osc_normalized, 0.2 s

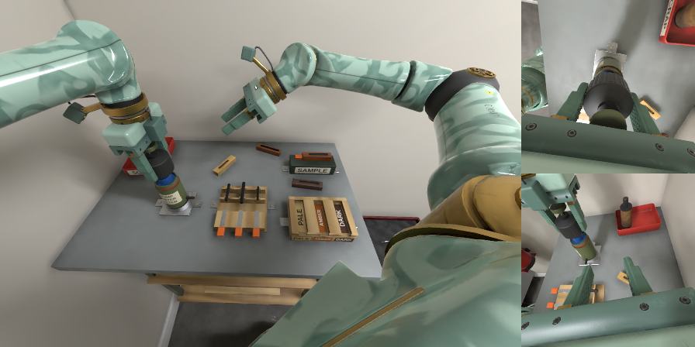R 539 -231 193, 38 72 -58, 88 -47 -1, 47. L 541 -48 154, -1 1 -100, 74 -67 -1, 59. Base. Head -37 47. Camera 160 -48 451, 55 -41 -73, -60 -80 0

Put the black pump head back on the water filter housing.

[0.000, 0.000, 0.000, 0.000, 0.000, 0.000, 0.15, -0.001, 0.002, -0.053, 0.000, 0.000, 0.000, 0.10, 0.000, 0.000, 0.000, 0.000, 0.000]
